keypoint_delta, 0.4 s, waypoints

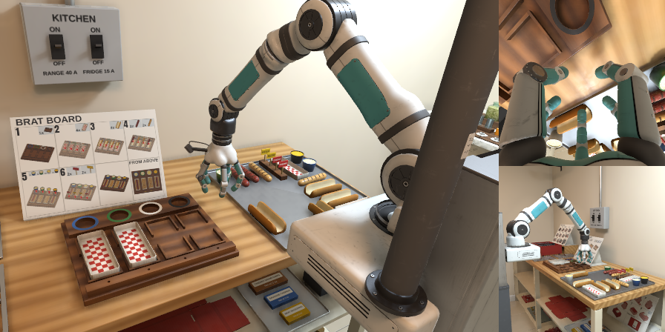R -44 593 1050, 0 100 0, 83 0 55, 77, tips 0 -47 147, 44 -15 147, 27 37 147, -27 38 147, -44 -15 147. Base. Camera 688, 4 44 90, 100 -9 0

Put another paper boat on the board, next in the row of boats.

R600491611497501497503500505t500500500i500500501m500500500r499499500l500500501 B500500500
